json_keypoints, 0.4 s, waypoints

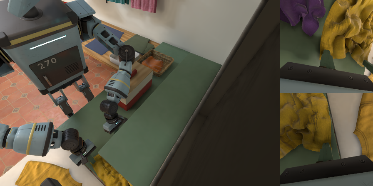R 572 -161 16, 34 5 -94, 14 -99 -1, 0. L 557 19 17, 37 -15 -92, 14 -97 22, 0. Base. Camera 872 -122 817, -44 45 -78, 70 71 1
{"right": {"points": [530.7, -167.6, 128.5, 570.5, -151.1, 16.1, 573.2, -170.9, 15.9]}, "left": {"points": [512.5, 36.7, 127.1, 558.4, 9.0, 19.3, 555.5, 28.3, 14.9]}, "base": [0.0, 0.0, 0.000]}

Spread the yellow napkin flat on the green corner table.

{"right": {"points": [527.4, -168.9, 126.8, 566.7, -152.6, 14.1, 569.4, -172.5, 13.9]}, "left": {"points": [508.7, 37.3, 126.2, 554.3, 9.3, 18.3, 551.4, 29.0, 13.9]}, "base": [0.1, -0.1, 0.000]}
